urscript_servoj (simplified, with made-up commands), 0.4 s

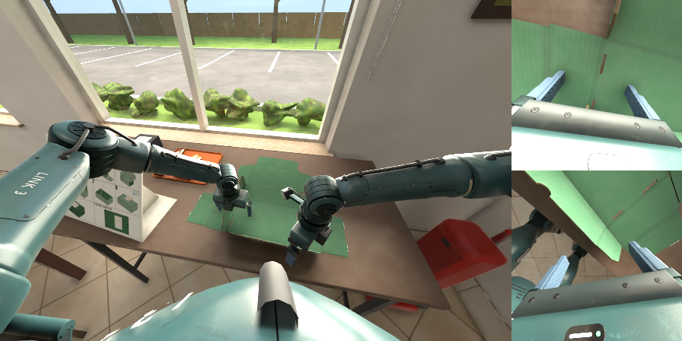R joints 92 34 -112 123 79 -72 38, 335 -103 111, 2 0 -100, 80 -60 2, 110. L joints 88 23 -124 87 82 -51 60, 493 121 16, 13 -2 -99, -15 -99 0, 110. Torso joints 417. Base. Head 5 42. Camera 110 7 572, 74 6 -67, 8 -100 0
right: servoj([1.6119, 0.5902, -1.9559, 2.1540, 1.3776, -1.2519, 0.6597])
right: rq_move(0)
left: servoj([1.5424, 0.4097, -2.1697, 1.5178, 1.4368, -0.8865, 1.0457])
left: rq_move(0)
set_torso([0.417])
set_base([0.000, 0.000, 0.0000])
set_head([0.0848, 0.7326])

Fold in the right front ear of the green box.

right: servoj([1.6322, 0.5482, -2.0257, 2.3795, 1.2857, -1.2442, 0.4782])
left: servoj([1.5137, 0.4005, -2.1750, 1.4895, 1.4328, -0.8639, 1.0345])
set_torso([0.415])
set_base([0.000, 0.000, -0.0003])
